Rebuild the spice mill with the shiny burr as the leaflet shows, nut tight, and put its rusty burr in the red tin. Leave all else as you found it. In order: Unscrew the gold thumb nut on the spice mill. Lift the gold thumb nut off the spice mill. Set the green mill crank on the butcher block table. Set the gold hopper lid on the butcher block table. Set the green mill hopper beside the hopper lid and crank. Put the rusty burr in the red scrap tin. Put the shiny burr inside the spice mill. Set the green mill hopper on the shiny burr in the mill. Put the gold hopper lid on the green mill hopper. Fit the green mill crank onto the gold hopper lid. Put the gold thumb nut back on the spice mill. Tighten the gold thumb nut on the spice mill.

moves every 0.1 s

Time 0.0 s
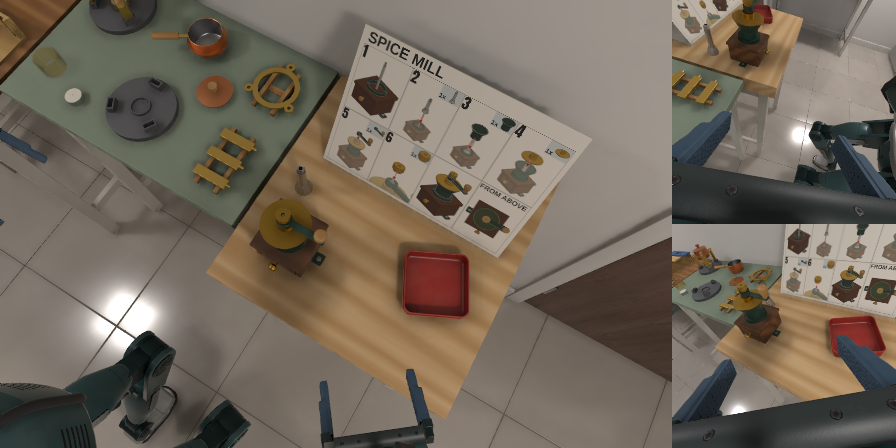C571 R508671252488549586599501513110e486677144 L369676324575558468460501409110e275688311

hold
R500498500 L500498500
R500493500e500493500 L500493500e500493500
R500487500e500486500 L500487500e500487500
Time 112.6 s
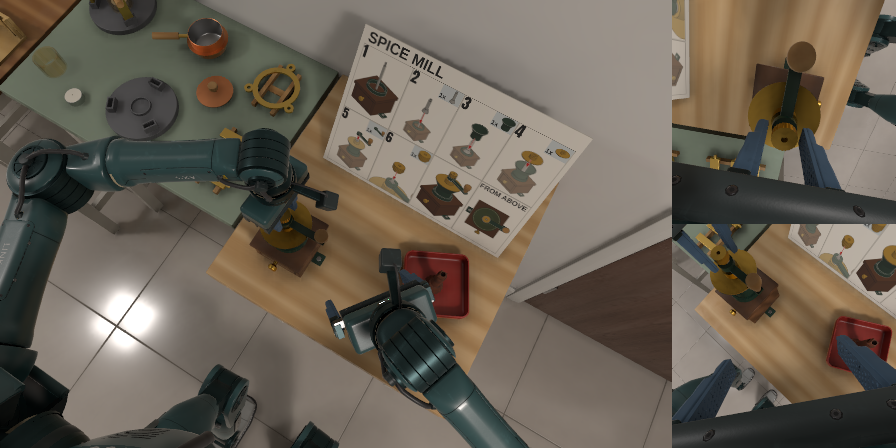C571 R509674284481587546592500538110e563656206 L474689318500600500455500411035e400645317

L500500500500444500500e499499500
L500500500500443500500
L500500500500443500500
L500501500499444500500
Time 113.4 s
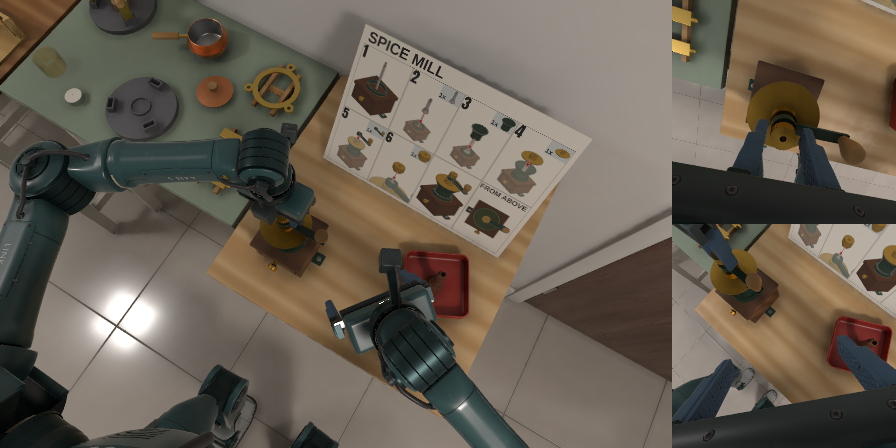C571 R509674284481587546592500538110e563656206 L474689318500600499593499463035e400646317

L500500500500444500500
L500500500500444500500e501499500
Re500503501 L500500500500443500500
L500500500500443500500
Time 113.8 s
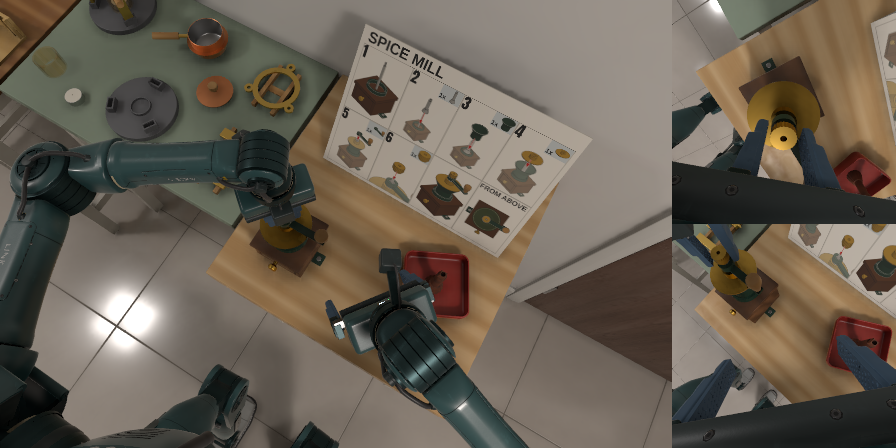C571 R509674284481587546592500538110e563656206 L474689318500600500594500534035e400647317

L500500500499444500500e501501500
L500500500499444500500
L500500500500447500500
L500500500500466500500
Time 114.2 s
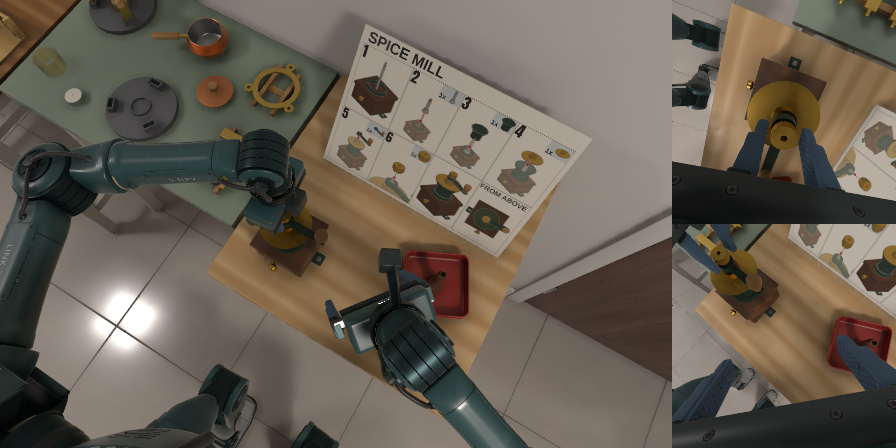C571 R509674284481587546592500538110e563656206 L474689318500600500534500594035e400648317

hold
hold
L500500500500500500480
hold
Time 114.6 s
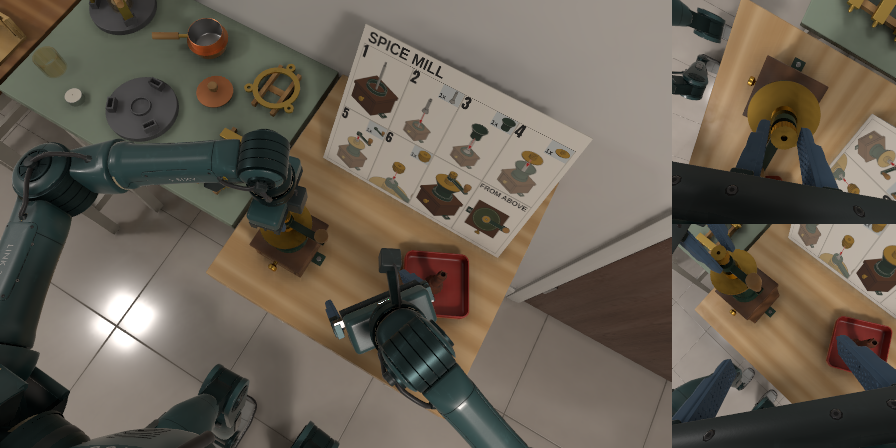C571 R509674284481587546592500538110e563656206 L474689318500600500530500595031e400648317

hold
hold
L500500500500504500500
L500500500500523500500
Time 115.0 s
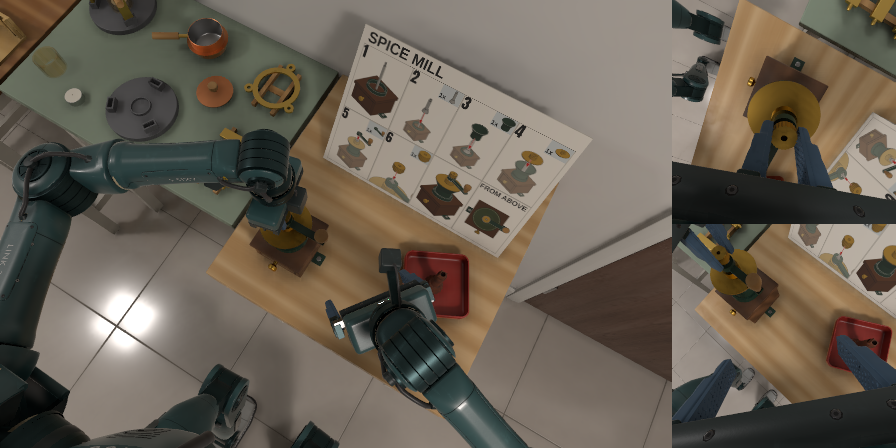C571 R509674284481587546592500538110e563656206 L474689318500600500532500595024e400648317

L500500500500544500500
L500500500500555500500
L500500500500556500500
L500500500501556500500
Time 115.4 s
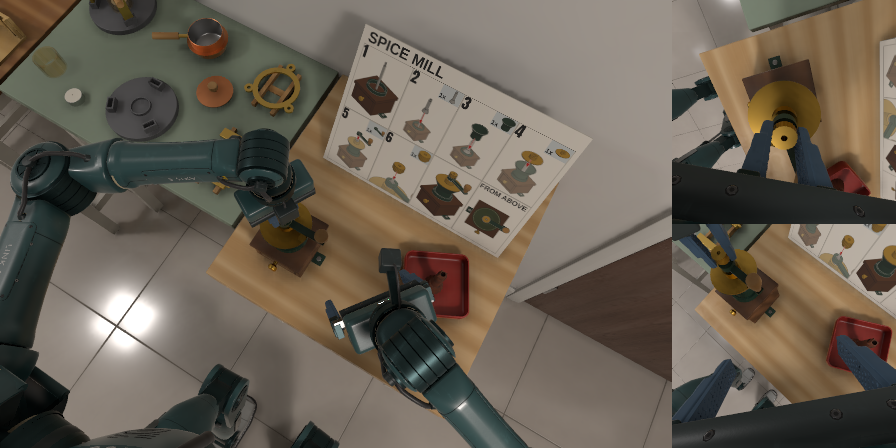C571 R509674284481587546592500538110e563656206 L474689317500600499591500542024e400647317

L500500501501556500500
L500500501501557500500
L501500501501557500500
L501500501500556500500
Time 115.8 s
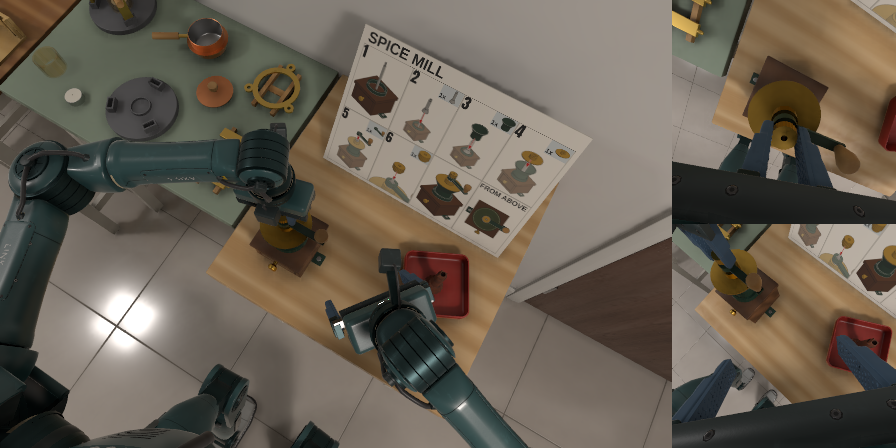C571 R509674284481587546592500538110e563656206 L474689317500600499596500471024e400646317

L501500501500556500500
L501500501501557499500
L501500500501557499500
L501500500501556499500
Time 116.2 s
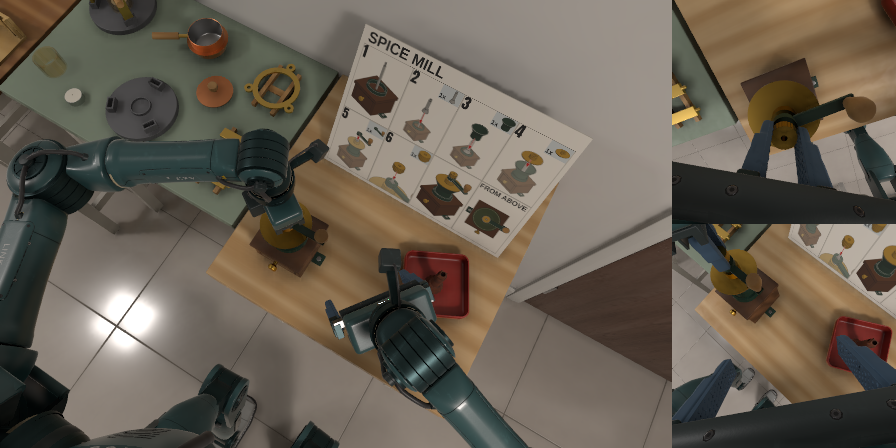C571 R509674284481587546592500538110e563656206 L474689318500600499534500406024e399646317

L502501500500556500500
R500500500 L502501500501557500500
L502501500501557499500
L502501500500557499500
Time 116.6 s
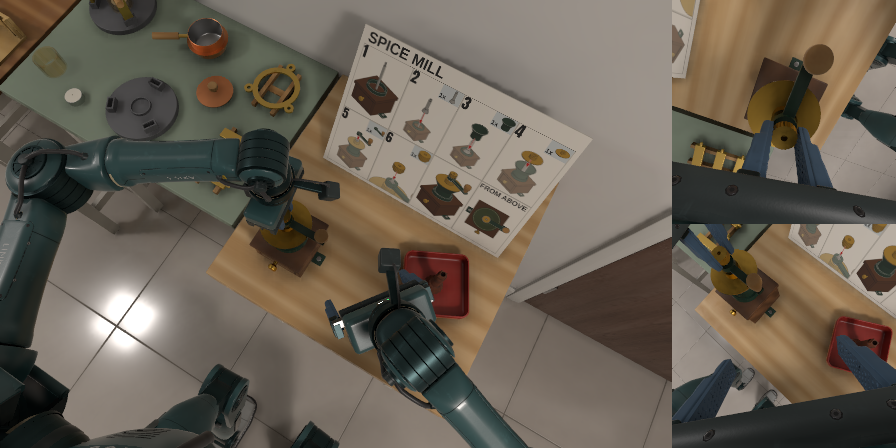C571 R509674284481587546592500538110e563656206 L474689318500600500454500411024e399645317

L502501499500557499500
L502501499500557499500
L501501499500557499500
L501501499500556499500
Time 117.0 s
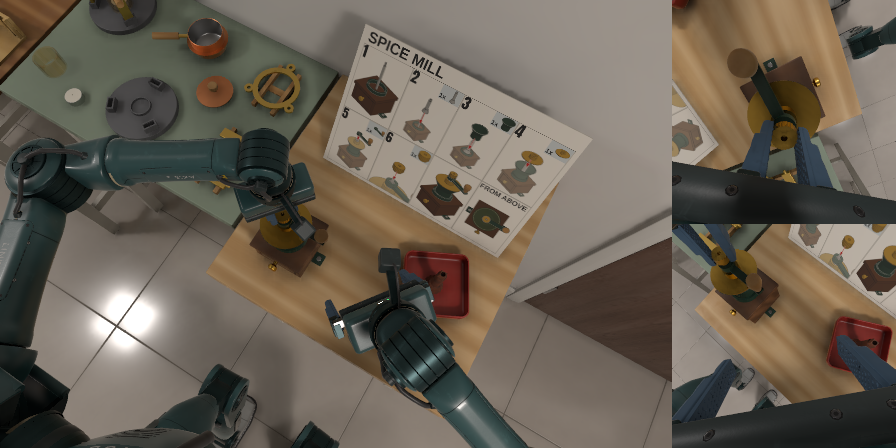C571 R509674284481587546592500538110e563656206 L474689318500600500403500474024e399645317

L501501499500556500500
L501501499500557500500
L501501499500557499500
L501501499500557499500
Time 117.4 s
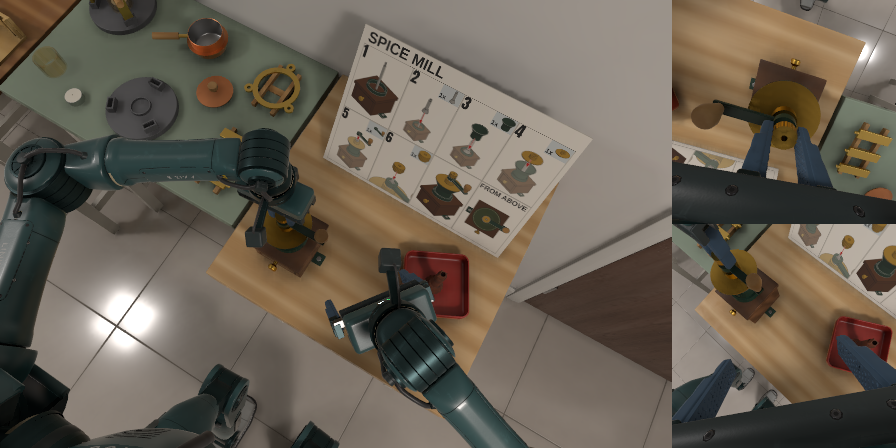C571 R509674284481587546592500538110e563656206 L474689318500600500416500554024e399645317

L500501499500557500500
L500501499500556500500
L500501499500552500500
L500501499500534500500
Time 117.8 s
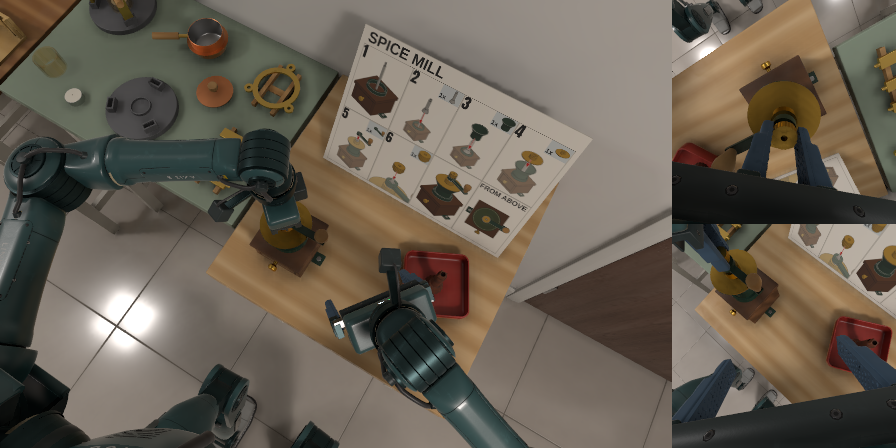C571 R509674284481587546592500538110e563656206 L474689318500600500477500597024e399644317

hold
hold
hold
L500501500500500500510
hold
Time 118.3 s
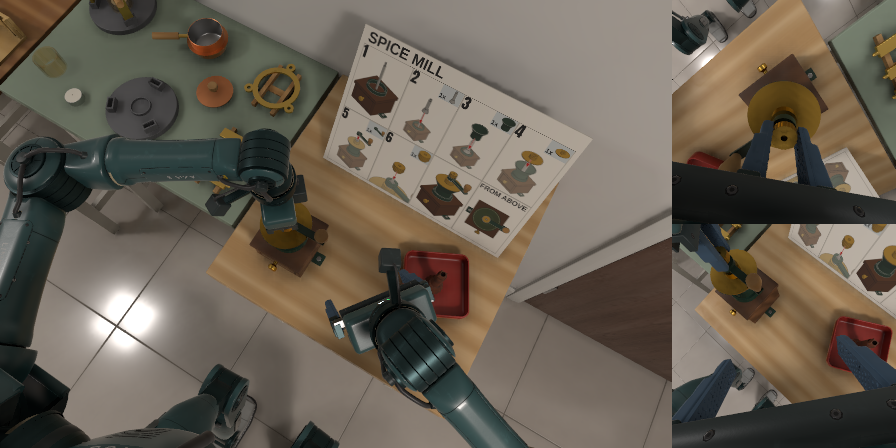C571 R509674284481587546592500538110e563656206 L474689318500600499482501598028e399644317

L500500500
hold
L500499500500487500500
L500500500500465500500
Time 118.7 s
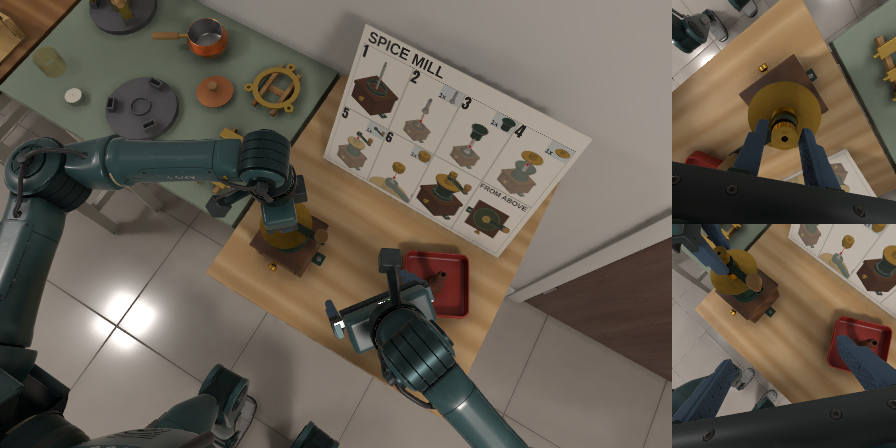C571 R509674284481587546592500538110e563656206 L474689318500600500475500597034e399644317

L500500500500450500500
L500500500500445500500
L500500500500444500500
L500500500500443500500e499499500
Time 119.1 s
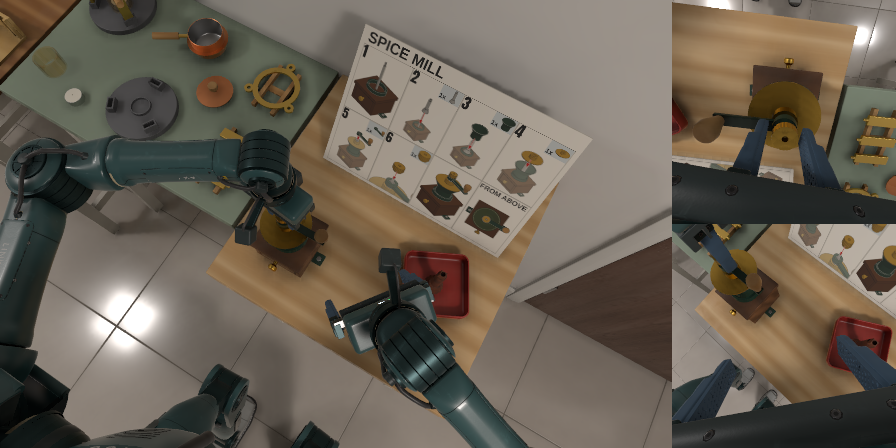C571 R509674284481587546592500538110e563656206 L474689318500600500415500552034e400645317

L500500500500443500500
L500500500500443500500
L500501500499444500500
L500500500500444499500
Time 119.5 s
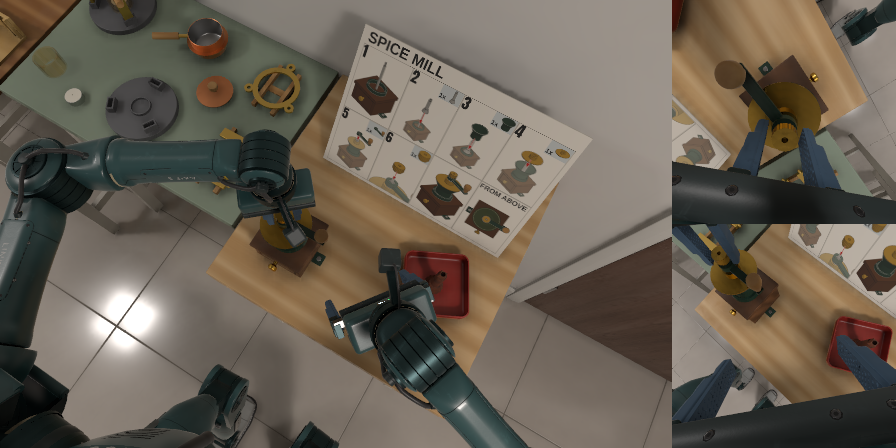C571 R509674284481587546592500538110e563656206 L474690318500600500404500472034e400645317

L500500500500444500500
L500500500500443500500
L500500500499443500500
L500500500500444500500
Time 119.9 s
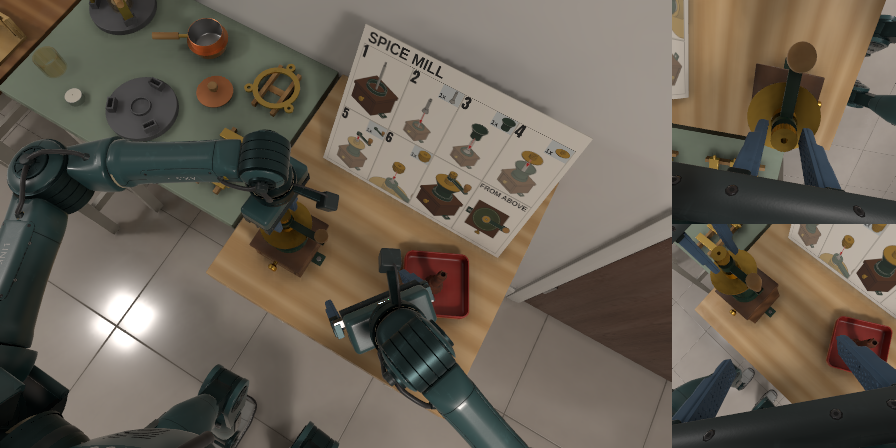C571 R509674284481587546592500538110e563656206 L474690318500600500456500410034e400646317

L500500500500444500500e499499500
L500500500500444500500
L500500500500443500500
L500500500500443500500
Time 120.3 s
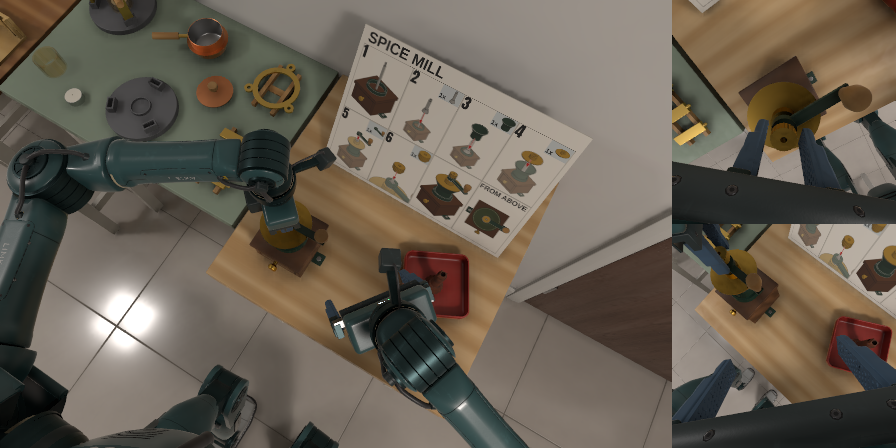C571 R509674284481587546592500538110e563656206 L474689318500600500536500407034e400646317

L500500500500444500500
L500500500500444500500
L500500500500444500500
L500500500500443500500
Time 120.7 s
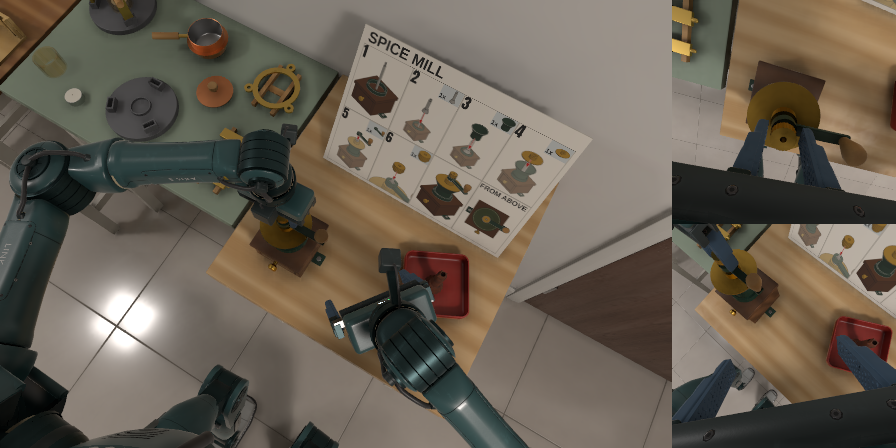C571 R509674284481587546592500538110e563656206 L474689318500600500593500463034e400647317

L500500500500443500500e500500500
L500500500500444500500
L500500500499444500500
L500500500499444500500
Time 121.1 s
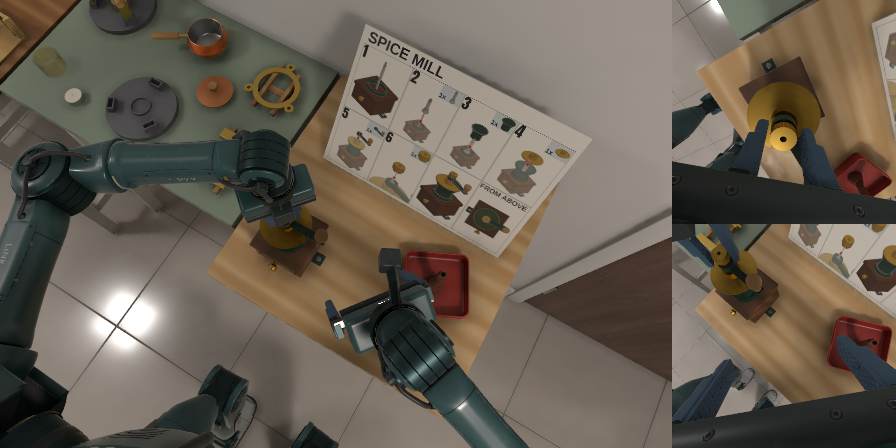C571 R509674284481587546592500538110e563656206 L474689318500600500590500544034e400647317

L500500500500443500500
L500500500500443500500
L500500499500456500500
L500500500500478500500
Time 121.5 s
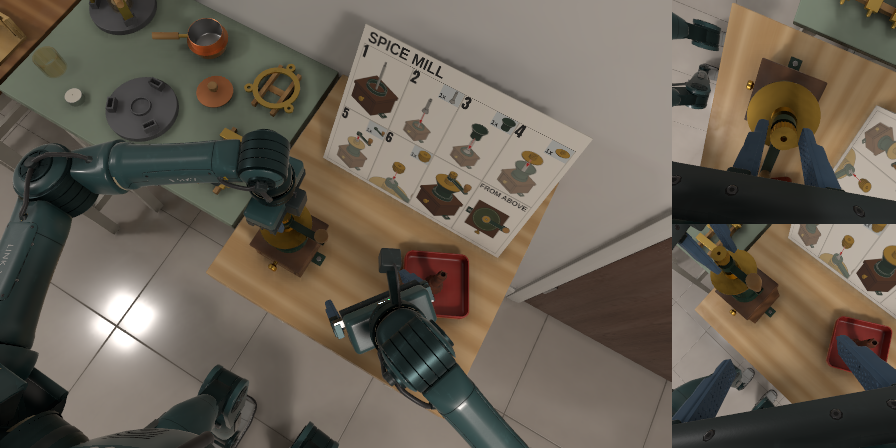C571 R509674284481587546592500538110e563656206 L474689318500600500535500594034e400648317

hold
hold
L500500500500501500481
hold
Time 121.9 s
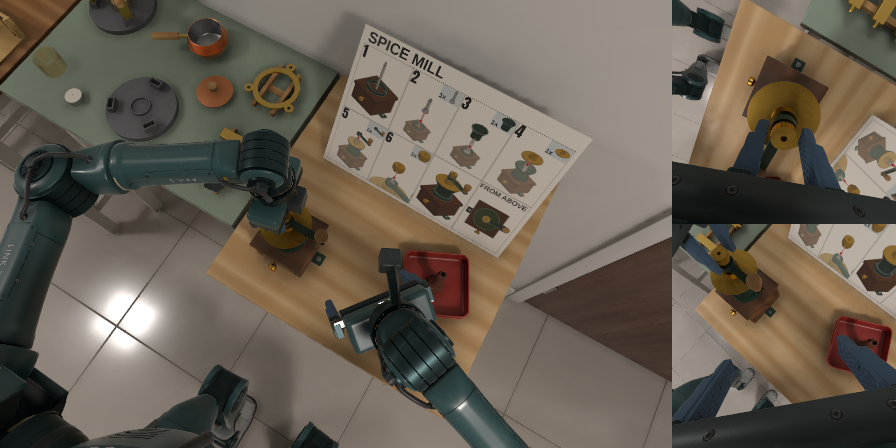C571 R509674284481587546592500538110e563656206 L474689318500600500530500596030e400648317

hold
hold
hold
hold
L500500500500512500500
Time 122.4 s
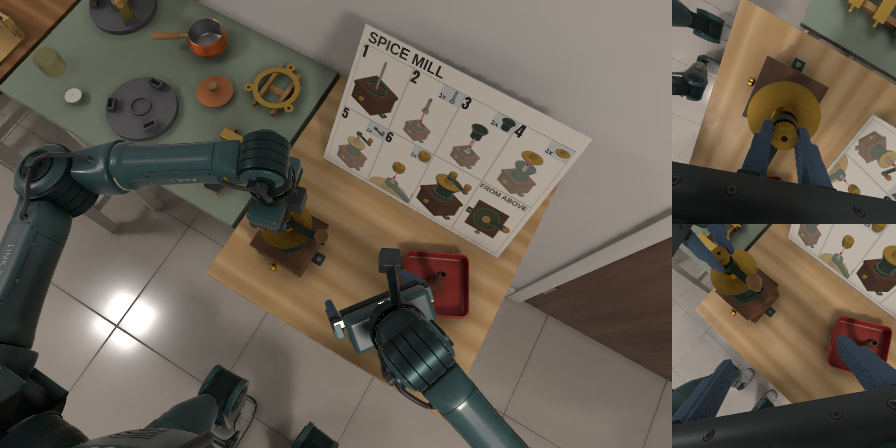C571 R509674284481587546592500538110e563656206 L474689318500600500530500595024e400648317

L500500500500534500500
L500500500500550500500
L500500500500556500500
L500500500500556500500
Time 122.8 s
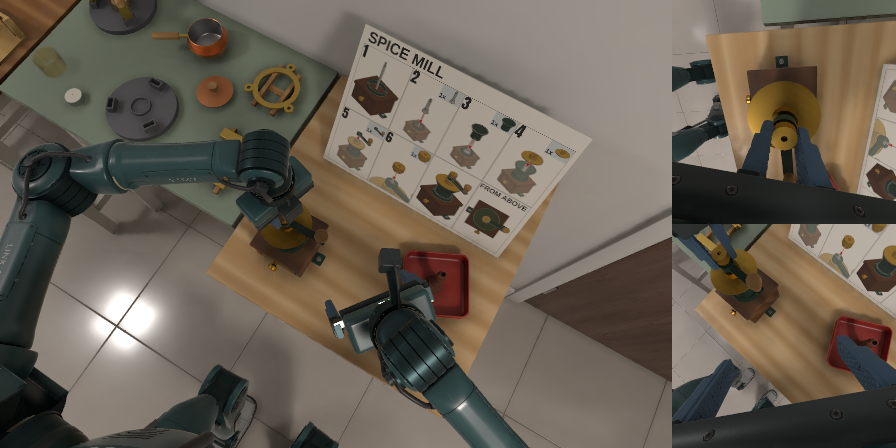C571 R509674284481587546592500538110e563656206 L474689317500600500574500568024e400648317

L500500500501556500500
L500500500501557500500
L501500500500557500500
L501500500500556500500
